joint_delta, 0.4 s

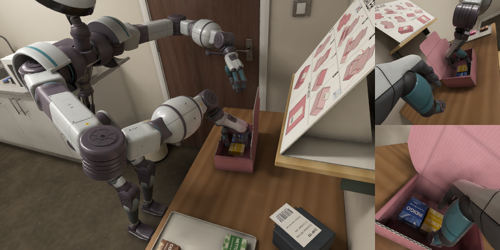R joints 98 28 -97 104 37 -72 83, 717 45 886, 0 1 -100, 100 9 0, 43, tips 21 14 153, 21 101 155, 9 55 88. L joints 84 77 -70 114 100 -37 -25, 657 296 1024, 17 -19 -97, -61 75 -25, 36, tips 21 -30 153, 30 -87 155, 5 -86 154. Torso joints 493. Base. Camera 937 -716 1576, -42 70 -58, 90 40 -16

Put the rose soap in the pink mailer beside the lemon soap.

R544539516549549490454499t500500500i500500500m500499504 L499500499501498501502501t499501500m500501500 T501
